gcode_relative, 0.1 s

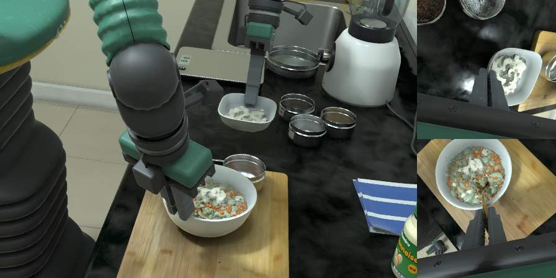R 482 -315 107, 15 37 -91, 88 -48 -5, 8. L 562 93 81, -2 -39 -92, -9 -92 39, 3. Camera 549 -969 615, -5 86 -52, 99 11 9

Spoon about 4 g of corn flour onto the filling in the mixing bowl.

T1 G91 G1 X0.2 Y1.3 Z-4.3 A1.2 B-0.6 C0.0 S0.2
T2 G91 G1 X0.8 Y1.8 Z-9.2 A-0.3 B-0.2 C-0.2 S0.2
